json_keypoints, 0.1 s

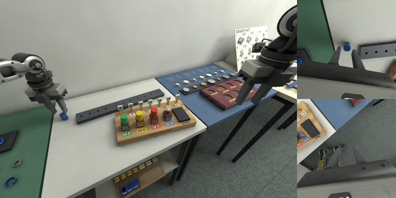R 400 -322 1002, 0 0 -100, 0 -100 0, 40. L 509 365 876, 0 0 -100, 8 -100 0, 34. Base. Camera 126 -3 1238, 78 -3 -63, -4 -100 0
{"right": {"points": [400.2, -321.4, 1121.8, 400.2, -291.7, 1001.7, 400.4, -351.9, 1001.9]}, "left": {"points": [509.3, 364.7, 996.3, 511.4, 338.0, 876.3, 507.1, 391.9, 876.4]}, "base": [0.0, 0.0, 0.000]}

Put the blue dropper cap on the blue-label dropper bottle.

{"right": {"points": [400.2, -321.2, 1122.0, 400.2, -291.5, 1001.9, 400.4, -351.7, 1002.1]}, "left": {"points": [510.3, 364.6, 989.3, 512.3, 337.9, 869.3, 508.2, 391.9, 869.4]}, "base": [-0.2, 0.0, 0.000]}
